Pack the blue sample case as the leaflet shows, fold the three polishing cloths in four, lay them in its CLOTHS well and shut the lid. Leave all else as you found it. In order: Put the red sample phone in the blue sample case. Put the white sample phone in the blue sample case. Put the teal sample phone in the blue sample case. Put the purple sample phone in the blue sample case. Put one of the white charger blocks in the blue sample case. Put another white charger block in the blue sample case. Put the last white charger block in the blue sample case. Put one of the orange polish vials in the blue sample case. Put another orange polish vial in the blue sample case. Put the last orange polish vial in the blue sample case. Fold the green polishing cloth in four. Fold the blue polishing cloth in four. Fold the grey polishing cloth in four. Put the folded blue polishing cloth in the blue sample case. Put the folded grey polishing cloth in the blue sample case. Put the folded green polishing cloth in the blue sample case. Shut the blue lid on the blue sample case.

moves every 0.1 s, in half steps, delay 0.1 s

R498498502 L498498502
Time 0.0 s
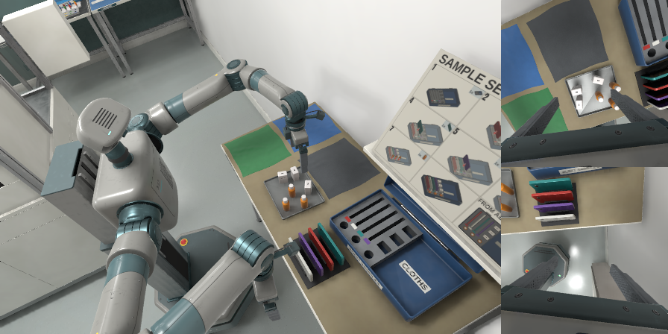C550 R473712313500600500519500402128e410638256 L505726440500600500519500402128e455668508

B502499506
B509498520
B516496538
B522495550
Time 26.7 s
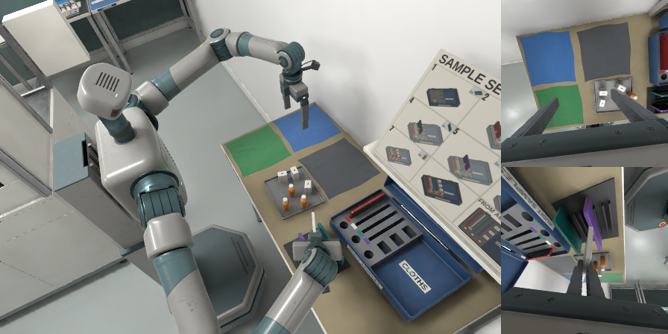C550 R511731363506573568400500509009e444696261 L507704473500600500540500408128e443645529

R539498520500536500500
R537498520500538498500
R537498520500538498500e518480501
R537496518500538498500e524476503
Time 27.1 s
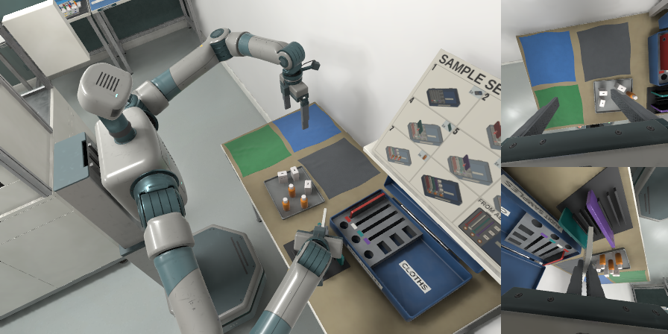C550 R518731366521573565405500531009e446695261 L508704473500600500540500408128e443645529

R537498518500536500500
R537498518500536500500
R537498518502536500500
R535496518502536498500
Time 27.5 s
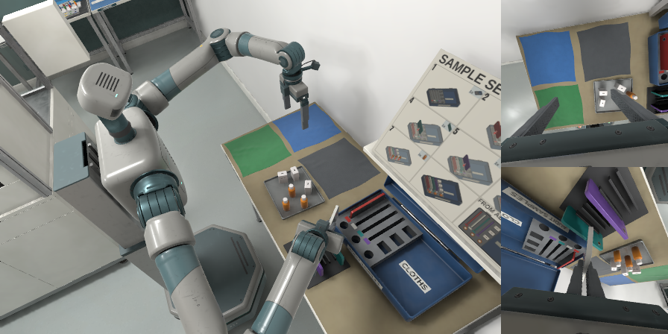C550 R525732370534573559414500551009e450691262 L507704473500600500540500408128e443645529

R535496516502538498500
R535498516500538498500
R537498516500538500500
R537498518500536500500
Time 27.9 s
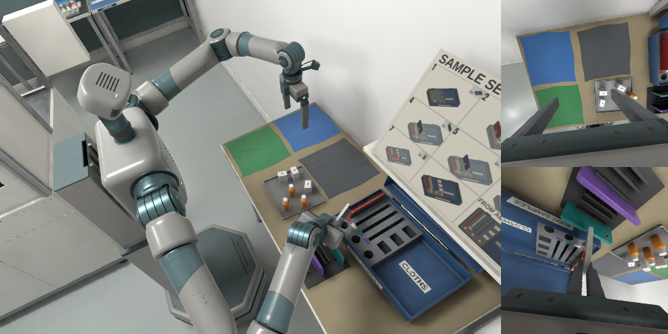C550 R532732372547573550427500569009e455698267 L507703473500600500540500408128e443645529

R537498518500536500500
R535498518500536498500
R537498518500536498500
R543504522500530498500
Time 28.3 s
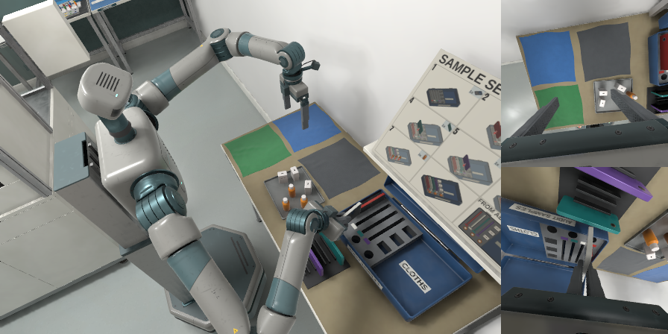C550 R539732375557573539444500583009e462710277 L508704473500600500540500408128e443645529

R555512527500522500500
R566524535500512500500
R576532540
R580534544
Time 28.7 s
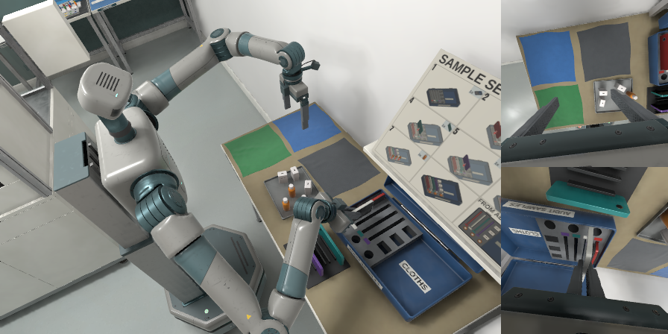C550 R549735380561573531454500589009e469719289 L507704473500600500540500408128e443645529

R582532544
R576526542
R568520536
R549516525
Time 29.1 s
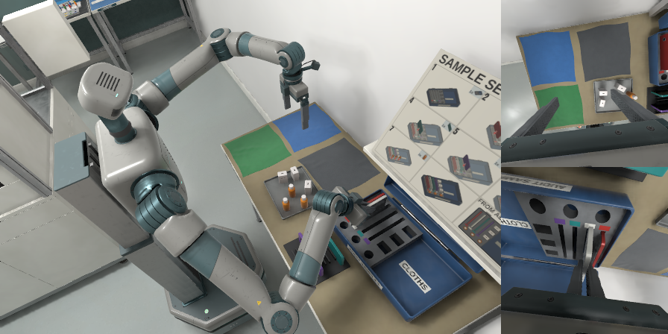C550 R563741387561573531455500589009e475724301 L508704473500600500540500408128e443645529

R529514516
R512510507
R502504502
hold
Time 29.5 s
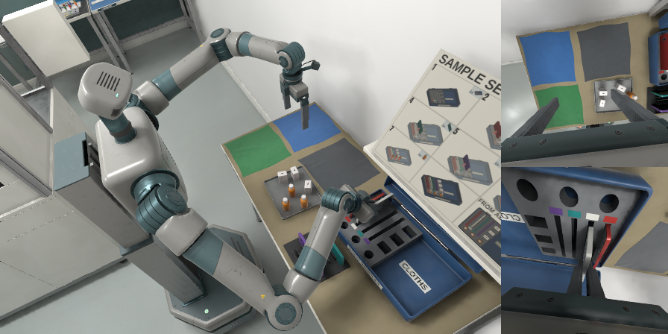C550 R568744390561573531455500589009e478725306 L507704473500600500540500408128e443645529

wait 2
R498498502
R498500502
R496502502
R496504500
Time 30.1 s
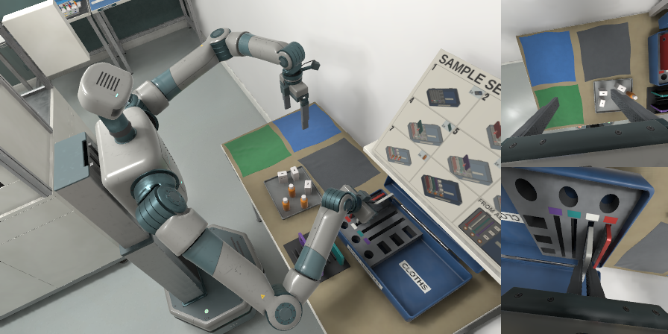C550 R569745390561573531454500589009e478725306 L507704473500600500540500408128e443645529

R496508500
R498510500
R498510500
R498510502
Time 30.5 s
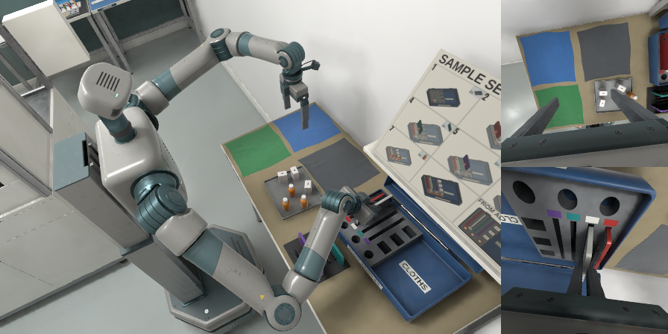C550 R568747390561573531454500589009e477726306 L507704473500600500540500408128e443645529

R496510502
R496510502
R498510500
R498510500
